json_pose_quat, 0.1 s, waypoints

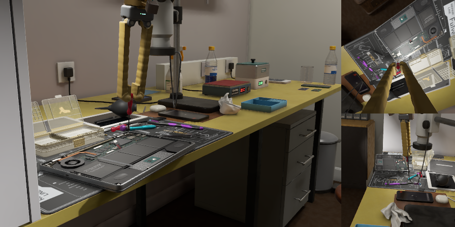R 867 -158 126, 14 -2 -99, 40 91 4, 12. Camera 305 569 274, 51 -84 -22, -86 -52 0
{"arm": {"position": [0.867, -0.158, 0.126], "rotation": [0.070, 0.207, 0.976, 0.006], "gripper": 0.012}}

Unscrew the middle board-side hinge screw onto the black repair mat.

{"arm": {"position": [0.867, -0.159, 0.135], "rotation": [0.067, 0.355, 0.932, 0.019], "gripper": 0.000}}
